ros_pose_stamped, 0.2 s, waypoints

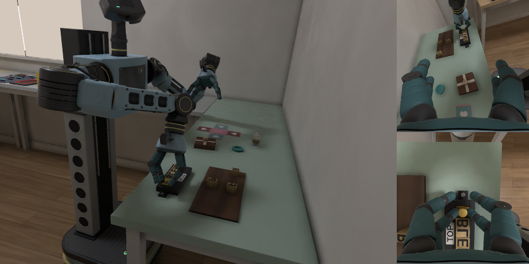R 423 -334 41, 4 -41 -91, -100 -8 0, 24, tips 19 -20 131, 19 20 131, -19 14 131, -19 -15 131. L 395 82 208, 12 -82 -56, -97 3 -26, 112, tips 19 66 131, 19 -66 131, -19 -66 131, -19 66 131. Camera 680 -917 428, -27 90 -35, 95 31 8
right_pose: {position: {x: 0.4234, y: -0.3343, z: 0.0413}, orientation: {x: 0.719, y: -0.662, z: 0.157, w: 0.143}}
right_gripper: {position: 0.0237}
right_thumb: {thumb_x: 0.0186, thumb_y: -0.0199, thumb_z: 0.1309}
right_index: {index_x: 0.0186, index_y: 0.0200, index_z: 0.1310}
right_middle: {middle_x: -0.0186, middle_y: 0.0144, middle_z: 0.1312}
right_ring: {ring_x: -0.0186, ring_y: -0.0149, ring_z: 0.1312}
left_pose: {position: {x: 0.3948, y: 0.0817, z: 0.2080}, orientation: {x: 0.571, y: -0.674, z: 0.398, w: 0.245}}
left_gripper: {position: 0.1117}
left_thumb: {thumb_x: 0.0186, thumb_y: 0.0661, thumb_z: 0.1310}
left_index: {index_x: 0.0186, index_y: -0.0662, index_z: 0.1310}
left_middle: {middle_x: -0.0186, middle_y: -0.0662, middle_z: 0.1310}
left_ring: {ring_x: -0.0186, ring_y: 0.0662, ring_z: 0.1310}

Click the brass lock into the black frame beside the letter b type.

right_pose: {position: {x: 0.4243, y: -0.3339, z: 0.0444}, orientation: {x: 0.716, y: -0.666, z: 0.153, w: 0.144}}
right_gripper: {position: 0.0242}
right_thumb: {thumb_x: 0.0186, thumb_y: -0.0201, thumb_z: 0.1310}
right_index: {index_x: 0.0186, index_y: 0.0203, index_z: 0.1311}
right_middle: {middle_x: -0.0186, middle_y: 0.0092, middle_z: 0.1300}
right_ring: {ring_x: -0.0186, ring_y: -0.0093, ring_z: 0.1304}
left_pose: {position: {x: 0.3957, y: 0.0821, z: 0.2079}, orientation: {x: 0.571, y: -0.674, z: 0.398, w: 0.245}}
